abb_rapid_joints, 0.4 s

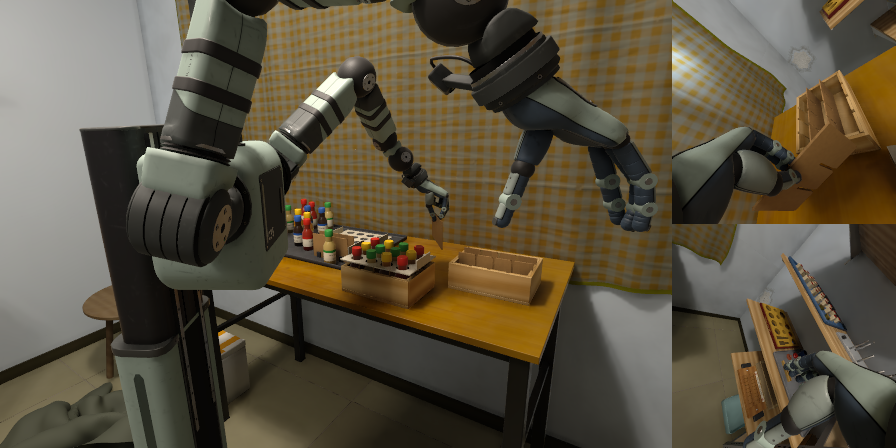R joints 166 -15 -45 110 -47 -25 0, 470 -306 379, 0 0 -100, 100 0 0, 81, tips 13 -10 103, 18 89 104, 3 90 105, -11 90 102. L joints 140 17 -48 104 -41 2 -23, 482 470 175, 4 1 -100, -100 -9 -4, 0, tips 13 -32 105, 21 -43 105, 6 -44 106, -8 -36 47. Torso joints 676. Base. Camera 310 -656 472, -11 96 -27, 99 10 -4
T_ROB_R: MoveAbsJ [166.1,-14.8,-45.2,110.3,-47.0,-24.9,0.1], vmax, fine, tool0;
T_ROB_R: g_MoveTo 80.6;
T_ROB_R: Set_thumb [12.5,-10.3,103.3];
T_ROB_R: Set_index [17.8,89.0,104.3];
T_ROB_R: Set_middle [3.3,89.6,105.3];
T_ROB_R: Set_ring [-10.5,89.9,102.2];
T_ROB_L: MoveAbsJ [140.0,17.0,-47.7,104.2,-40.8,1.7,-23.4], vmax, fine, tool0;
T_ROB_L: g_MoveTo 0.0;
T_ROB_L: Set_thumb [12.7,-32.1,104.7];
T_ROB_L: Set_index [20.6,-43.1,105.3];
T_ROB_L: Set_middle [5.9,-43.8,105.5];
T_ROB_L: Set_ring [-8.3,-35.7,46.7];
Set_torso [676.0];
Set_base [0.0,0.0,0.0];

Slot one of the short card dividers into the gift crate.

T_ROB_L: MoveAbsJ [134.2,16.0,-38.4,87.5,-43.1,-7.3,-21.6], vmax, fine, tool0;
T_ROB_L: g_MoveTo 0.2;
T_ROB_L: Set_thumb [13.7,-41.7,101.8];
T_ROB_L: Set_index [18.9,-38.8,103.5];
T_ROB_L: Set_middle [5.2,-39.2,103.3];
T_ROB_L: Set_ring [-8.3,-35.7,46.6];
Set_base [-0.1,0.0,0.0];
